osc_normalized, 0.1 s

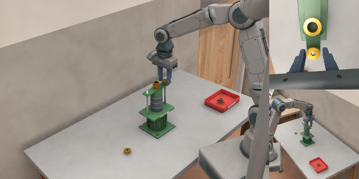R 489 220 1024, 0 1 -100, 90 44 0, 37. Camera -646 733 1719, 82 -26 -51, -34 -94 -6

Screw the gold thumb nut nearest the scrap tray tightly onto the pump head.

[0.001, 0.000, 0.005, 0.007, 0.002, 0.074, 1.00]
